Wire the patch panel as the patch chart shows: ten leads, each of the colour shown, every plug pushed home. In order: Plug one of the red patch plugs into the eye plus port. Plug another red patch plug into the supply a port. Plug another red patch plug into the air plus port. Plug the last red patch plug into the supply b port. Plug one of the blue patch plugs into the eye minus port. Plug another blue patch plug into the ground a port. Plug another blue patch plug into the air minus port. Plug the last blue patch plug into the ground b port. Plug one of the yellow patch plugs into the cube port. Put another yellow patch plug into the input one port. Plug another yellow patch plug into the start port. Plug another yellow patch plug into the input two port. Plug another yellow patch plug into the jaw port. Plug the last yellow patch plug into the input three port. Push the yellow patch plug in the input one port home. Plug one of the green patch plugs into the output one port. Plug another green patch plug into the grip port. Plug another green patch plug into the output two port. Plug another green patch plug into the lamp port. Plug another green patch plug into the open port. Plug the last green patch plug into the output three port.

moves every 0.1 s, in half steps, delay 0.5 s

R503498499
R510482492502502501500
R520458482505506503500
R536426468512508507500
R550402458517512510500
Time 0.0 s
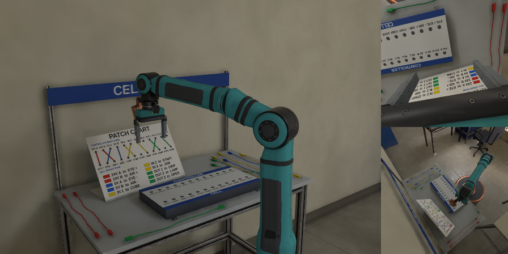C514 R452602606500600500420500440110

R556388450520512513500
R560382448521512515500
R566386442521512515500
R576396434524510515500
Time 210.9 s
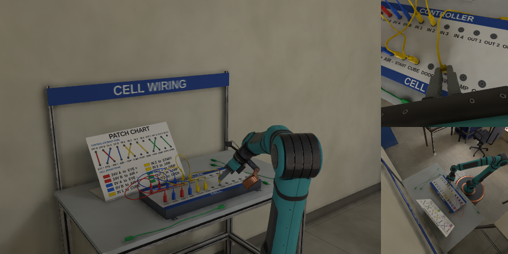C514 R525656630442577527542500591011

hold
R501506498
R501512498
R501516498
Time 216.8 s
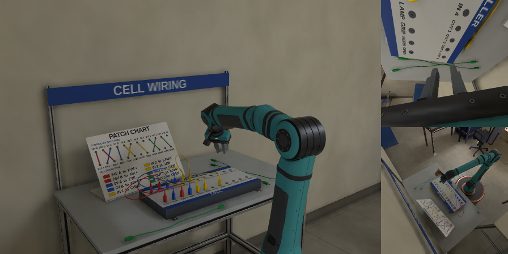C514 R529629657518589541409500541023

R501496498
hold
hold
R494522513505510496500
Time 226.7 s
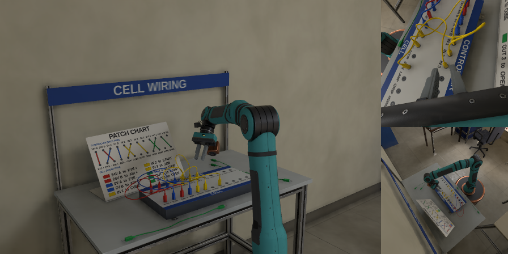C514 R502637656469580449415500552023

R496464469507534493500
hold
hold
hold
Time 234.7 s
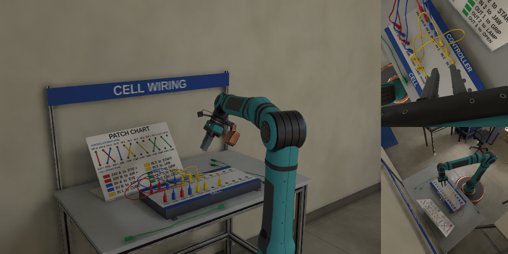C514 R512624647458590490476499597023

R666500532499534448500
R664502531499534448500
R664510528497532447500
R656528525493530446500
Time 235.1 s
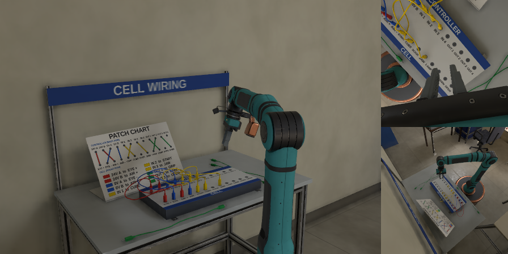C514 R539622654478598498494500600023

R645554524489530449500
R626582521485528451500
R609604518486524454500
R593616513486520458500
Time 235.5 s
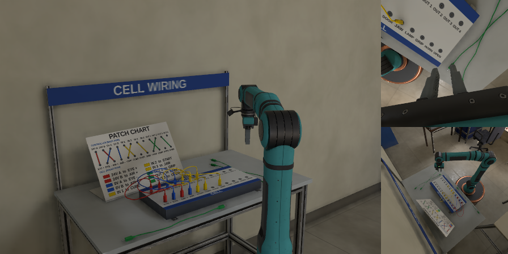C514 R569623660510599499515500599023

R583618511485516463500
R569606510488512469500
R556590508492506479500
R536558503497502486500
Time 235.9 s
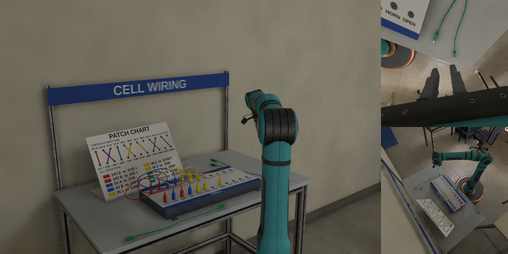C514 R592635664536593488531500595023

hold
hold
R500500500500500500500
hold
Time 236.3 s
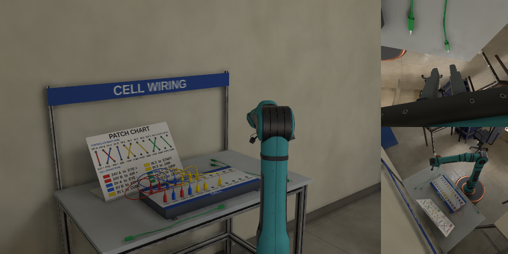C514 R603651667550584479539501592023

hold
R501514498493502484500
R501534498486504466500
R504554498478504449500
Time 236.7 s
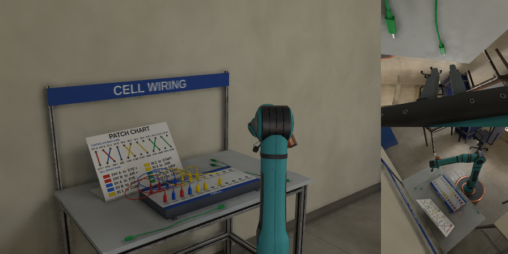C514 R606656667553582478539500592023

R507564497474504444500
R511562493480502457500
R511554493
R510534492
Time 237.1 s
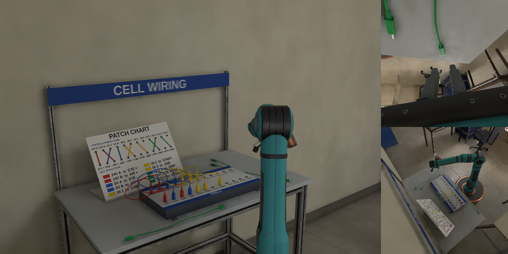C514 R607658667556579476540500592023

hold
hold
hold
hold
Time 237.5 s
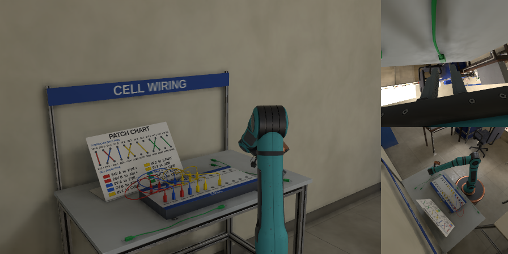C514 R608670667575556466541500591023

R498498499500500500477
hold
hold
hold
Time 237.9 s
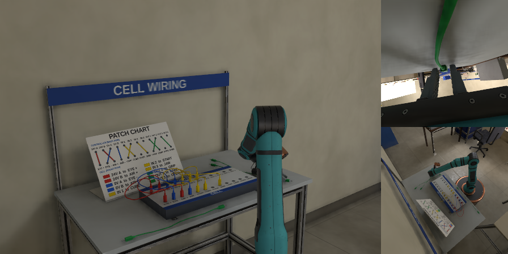C514 R609672666576555465541500591023

hold
hold
R497476501502498501500
R494452506502494504500
R487418513504488509500
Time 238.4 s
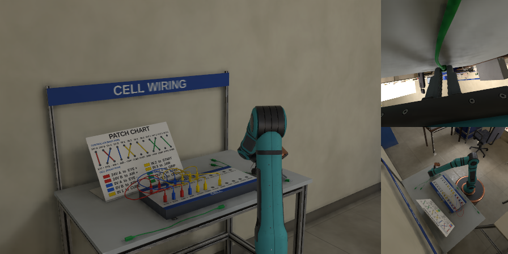C514 R609672667576555465541500591011

R480394521506480513500
R470374533506470518500
R460362541505460519500
R452356551505450522500
R447356556504444524500
R444356560501440524500
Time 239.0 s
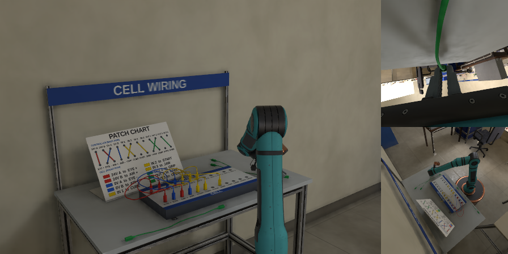C514 R607661669575559471536501593011

R441358562500436523500
R439358561498432522500
R439358561498428522500
R437358560496424521500
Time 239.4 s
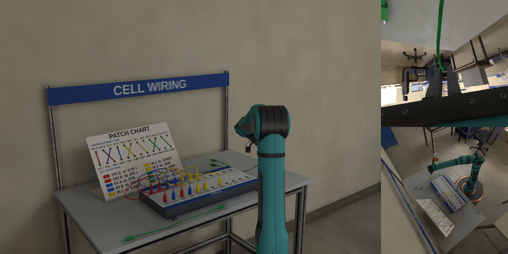C514 R601641676573567488515502599011

R436358562495422520500
R438358563494418517500
R446360565494418513500
R464364574496418510500
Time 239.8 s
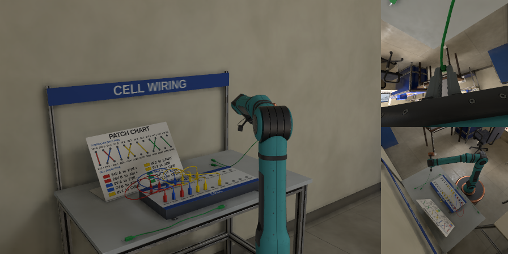C514 R589615688561578515472503596011

R488372584499418506500
R528398595500422504500
R563428600499428502500
R579460593499442502500
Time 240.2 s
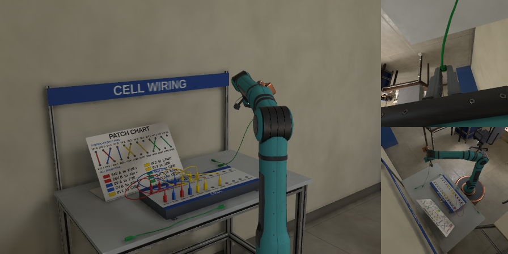C514 R579591698540585535432502574011

R575478577502458501500
R551490548502476501500
hold
hold
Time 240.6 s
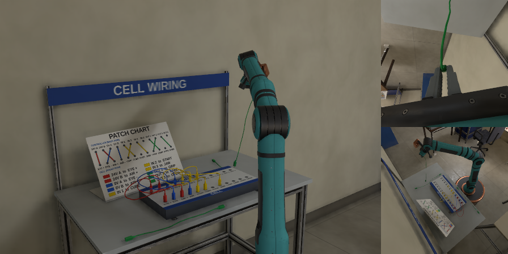C514 R581573713519587546407501536011

hold
hold
hold
hold
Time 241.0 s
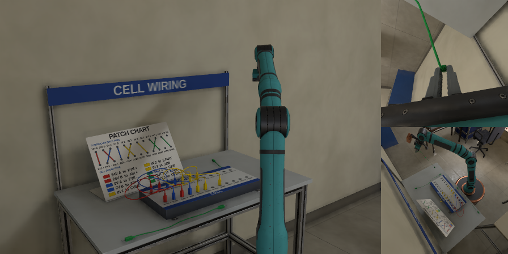C514 R590571724509587549402500518011

hold
hold
hold
hold
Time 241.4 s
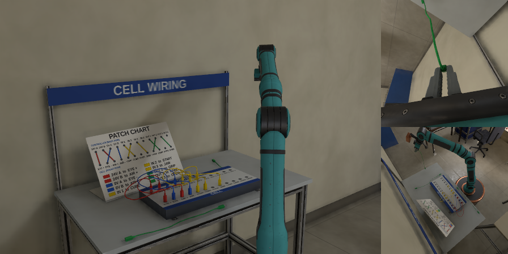C514 R590571724509586549402500518011

hold
hold
hold
hold
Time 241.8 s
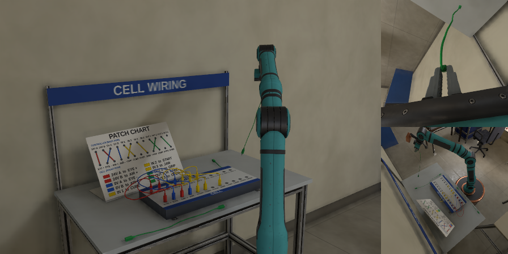C514 R590571724509587549402500518011

hold
hold
hold
hold
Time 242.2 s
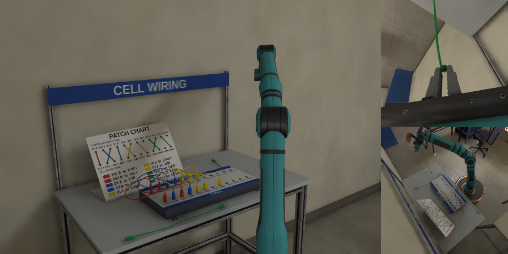C514 R590571724509587549402500518011

hold
hold
hold
hold
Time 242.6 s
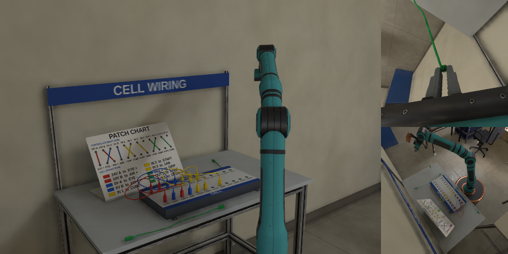C514 R590571724509587549402500518011

hold
hold
hold
hold
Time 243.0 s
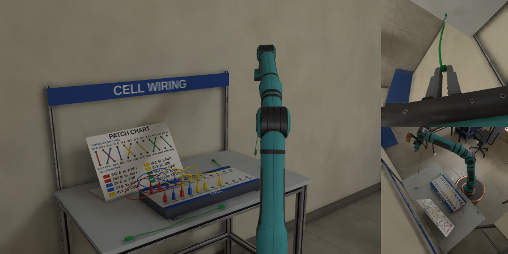C514 R590571724509587549402500518011

hold
hold
R499502494
R491528488494500501500
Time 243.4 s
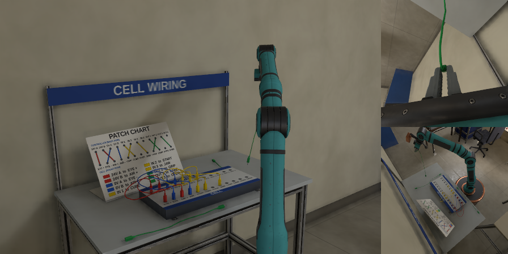C514 R590571724509587549402500518011

R480560479489502503500
R463592465482502503500
R446610450476504504500
R426608433472502507500
